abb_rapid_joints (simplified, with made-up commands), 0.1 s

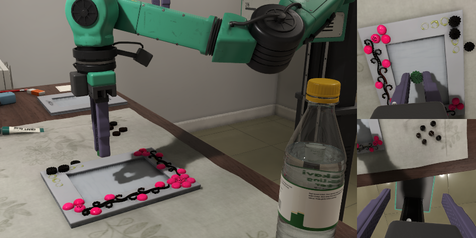R joints 115 20 -94 83 -67 97 -116, 390 11 1118, 0 0 -100, 0 -100 0, 80. L joints 57 31 -45 71 54 -103 36, 560 266 913, 0 0 -100, 19 -98 0, 19. Torso joints 779. Camera 603 887 1171, -27 -91 -32, -96 28 0
T_ROB_R: MoveAbsJ [114.8,19.9,-93.8,83.5,-67.4,97.2,-115.8], v10, fine, tool0;
T_ROB_R: g_MoveTo 80.0;
T_ROB_L: MoveAbsJ [57.0,31.0,-44.9,71.4,54.3,-103.1,35.7], v10, fine, tool0;
T_ROB_L: g_MoveTo 19.2;
Set_torso [779.0];

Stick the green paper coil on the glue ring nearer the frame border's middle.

T_ROB_L: MoveAbsJ [61.3,22.4,-48.2,61.7,52.0,-100.6,38.2], v400, fine, tool0;
T_ROB_L: g_MoveTo 16.7;
